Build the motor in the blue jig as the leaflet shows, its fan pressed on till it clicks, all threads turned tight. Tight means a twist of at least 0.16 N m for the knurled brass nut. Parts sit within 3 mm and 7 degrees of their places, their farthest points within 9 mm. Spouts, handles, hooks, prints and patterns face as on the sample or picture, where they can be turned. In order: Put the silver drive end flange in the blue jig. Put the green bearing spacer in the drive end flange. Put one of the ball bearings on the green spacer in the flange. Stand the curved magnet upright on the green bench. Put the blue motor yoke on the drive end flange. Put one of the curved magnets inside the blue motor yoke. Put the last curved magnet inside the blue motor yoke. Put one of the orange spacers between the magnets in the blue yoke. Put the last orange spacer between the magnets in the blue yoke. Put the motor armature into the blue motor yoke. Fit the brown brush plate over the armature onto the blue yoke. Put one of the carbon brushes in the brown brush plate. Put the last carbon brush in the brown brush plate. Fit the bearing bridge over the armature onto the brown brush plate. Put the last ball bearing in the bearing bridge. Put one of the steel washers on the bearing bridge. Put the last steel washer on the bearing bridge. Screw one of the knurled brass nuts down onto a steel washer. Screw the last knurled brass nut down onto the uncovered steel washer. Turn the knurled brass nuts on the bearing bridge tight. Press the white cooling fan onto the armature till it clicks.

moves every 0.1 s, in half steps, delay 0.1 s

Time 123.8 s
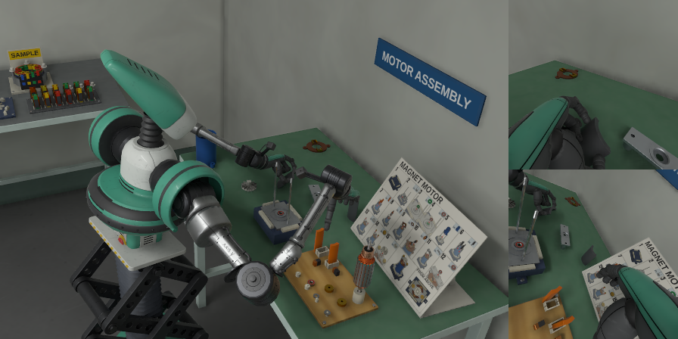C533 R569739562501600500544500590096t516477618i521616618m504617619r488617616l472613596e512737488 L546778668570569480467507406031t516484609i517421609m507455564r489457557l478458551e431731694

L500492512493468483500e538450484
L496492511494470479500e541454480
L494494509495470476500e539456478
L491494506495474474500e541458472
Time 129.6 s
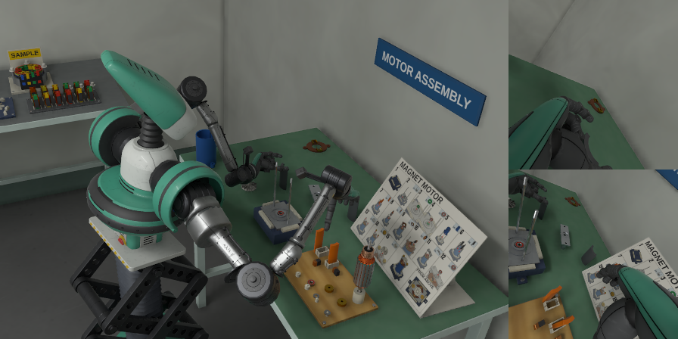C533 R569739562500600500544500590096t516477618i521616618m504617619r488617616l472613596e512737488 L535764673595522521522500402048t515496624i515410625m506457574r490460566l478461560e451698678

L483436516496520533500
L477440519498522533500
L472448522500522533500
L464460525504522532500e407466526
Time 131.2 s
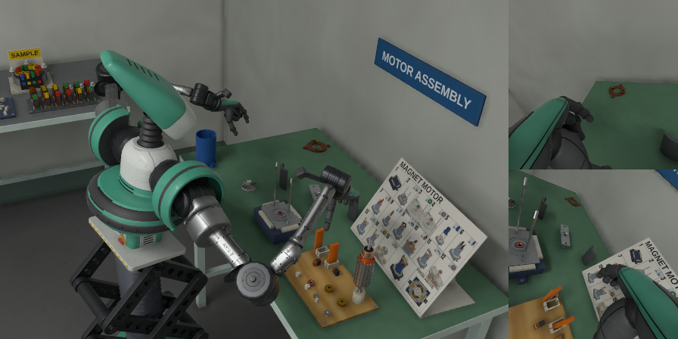C533 R569739562500600500544500590096t516477618i521616618m504617619r488617616l472613596e512737488 L495741696542590490452513413048t515496624i515410625m506457574r490460566l479461560e379698698

L443490531514524528500
L443490531514524528500
L443490531514524528500
L445490531514524530500
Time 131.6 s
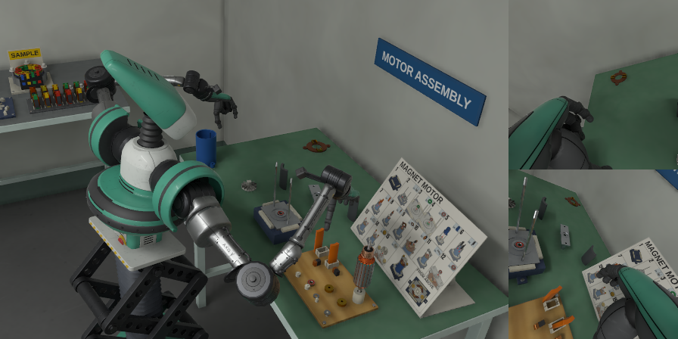C533 R569739562500600500544500590096t516477618i521616618m504617619r488617616l472613596e512737488 L482739703521598494434509425048t515496624i515410625m506457574r490460566l479461560e370703696

L447492529514524528500
L456494525510520522500
L469494516507514517500
L483496507
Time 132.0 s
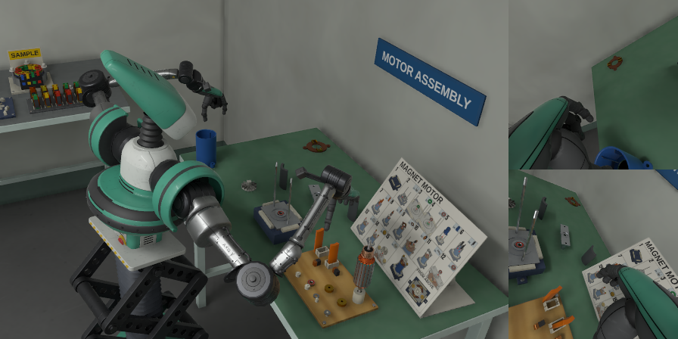C533 R569739562500600500544500590096t516477618i521616618m504617619r488617616l472613596e512737488 L471737710502600501422502438048t515496624i515410625m506457574r490460566l479461560e366706694

hold
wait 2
Lt500501500i500499500m500500501
Lt500504500i502495500m500499512
Lt500510500i505490500m499485535
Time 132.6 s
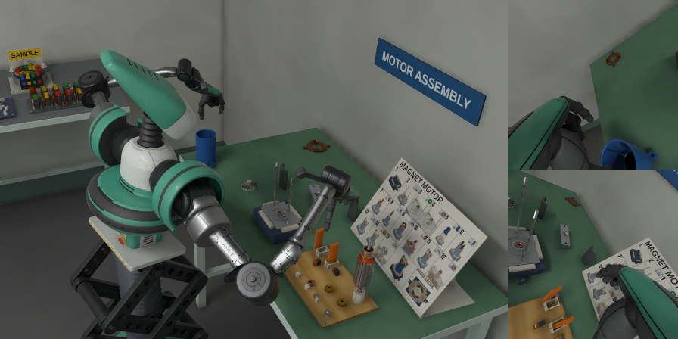C533 R569739562501600500544500590096t516477618i521616618m504617619r488617616l472613596e512737488 L468737711498600503420500440048t515496624i515410626m506457574r490460566l479461560e366706694

Lt500513499i506490500m499463546
Lt500511498i506490498m501443535
Lt500506499i504494499m502454515
Lm501473502
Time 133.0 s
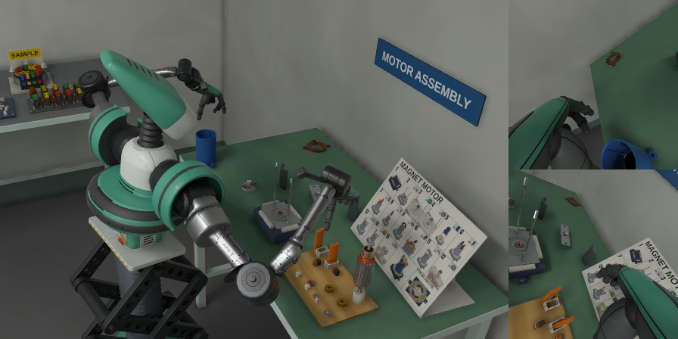C533 R569739562501600500544500590096t516477618i521616618m504617619r488617616l472613596e512737488 L468737711498600503420500440085t515509624i522398625m505421624r490460566l479461560e366706694

hold
hold
L496508501500502502500t500499500i500503501m500500499
L492518502502502502500t500497501i500505502m500501500
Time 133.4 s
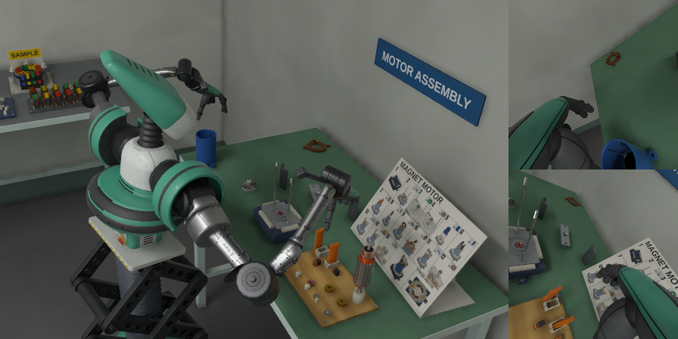C533 R569739562501600500544500590096t516477618i521616618m504617619r488617616l472613596e512737488 L468737711498600503420500440096t515512623i524394624m506394626r490460566l479461560e366706694

L486534503505504503500i500503501m500503500
L478546504505506505500
L476554503505506505500
L478554502507506503500
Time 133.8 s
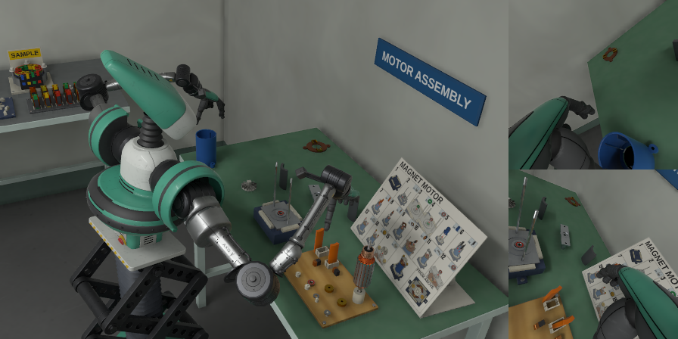C533 R569739562500600500544500590096t516477618i521616618m504617619r488617616l472613596e512737488 L465744711495600506418499442096t515509624i524398625m506396625r490460566l479461560e363710693

L486542503
L496526501
L500510500
hold
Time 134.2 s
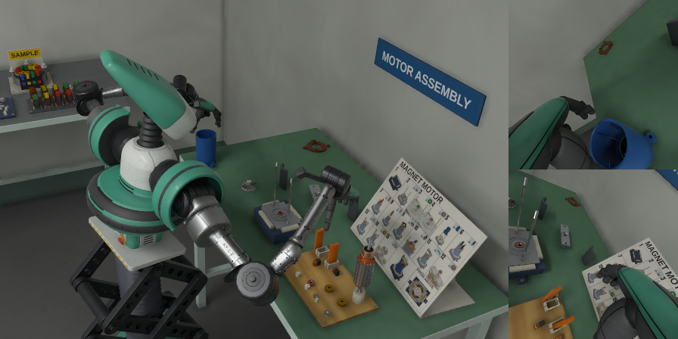C533 R569739562501600500544500590096t516477618i521616618m504617619r488617616l472613596e512737488 L462753712495599509417500445096t515509624i524398625m506397625r490460566l479461560e360715692

hold
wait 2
L500512500500500502500
L502524498
L502534498
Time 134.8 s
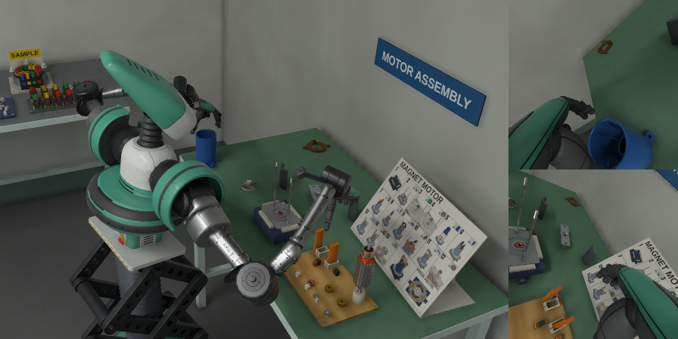C533 R569739562501600500544500590096t516477618i521616618m504617619r488617616l472613596e512737488 L462754712494599509417500445096t515509624i524398625m506397625r490460566l479461560e360715692

L502538498
L502530498
L502516500500500500500
L500508500
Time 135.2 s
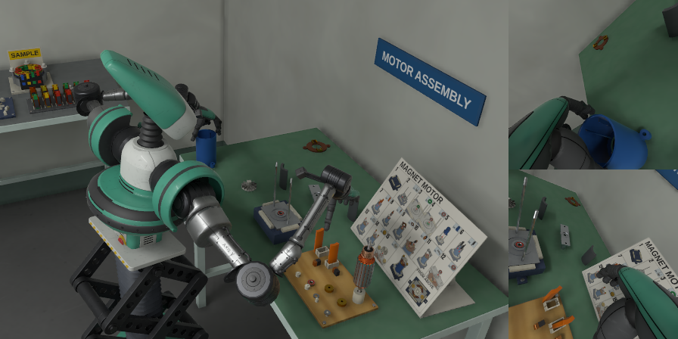C533 R569739562501600500544500590096t516477618i521616618m504617619r488617616l472613596e512737488 L463761711494599509417500445096t515509624i524398625m506397625r490460566l479461560e360715692

hold
hold
hold
Lt500494500i500505500m500505500
hold
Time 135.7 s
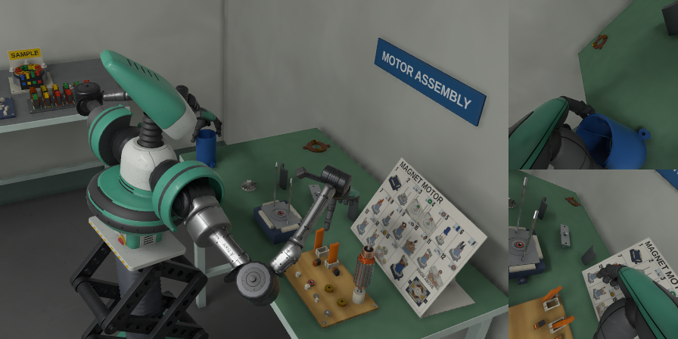C533 R569739562501600500544500590096t516477618i521616618m504617619r488617616l472613596e512737488 L463762711493599509417499445096t515509624i524398625m506397625r490460566l479461560e360716692

Lt500495500i500504500m500505500
Lt500495500i500504500m500505500
Lt500494500i500504500m500505500
Li500504500m500505500
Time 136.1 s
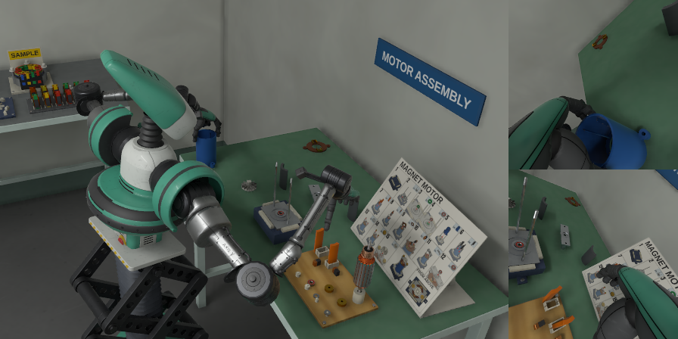C533 R569739562501600500544500590096t516477618i521616618m504617619r488617616l472613596e512737488 L463762711493599509417499445081t515501624i524405626m506404625r490460566l479461560e360716692

Lt499500500i500504500m500505500
L500498500i500499500m500505500
Lt500482501i499506501m500507500r500500499l500500499
Lt502464497i499515500m500514498r500500497l501500497
Lt503452491i499522499m500521496
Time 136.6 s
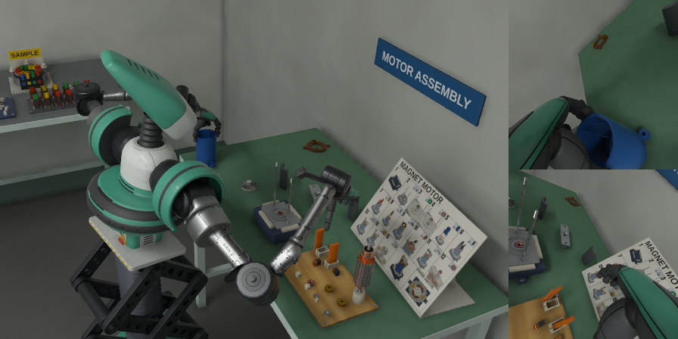C533 R569739562500600500544500590096t516477618i521616618m504617619r488617616l472613596e512737488 L463762711493599509417499445075t515498625i524408626m506408625r490460566l478461559e360716692

Lr500500497l501499497
Li498523499m500522496r500500497
Lr500500497l501500498
Lr500500497l500500498
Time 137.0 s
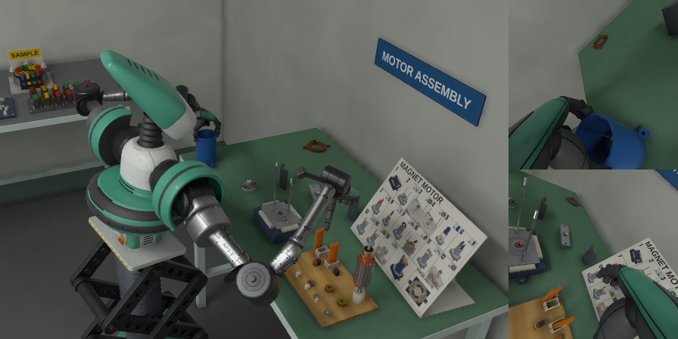C533 R569739562501600500544500590096t516477618i521616618m504617619r488617616l472613596e512737488 L463762711493599508417499445073t515496625i524408626m506408625r490460561l479460555e360716692

hold
Lt504455491r500499497l500500498
L500492498
L500482498r500499498l500499498
L508468488
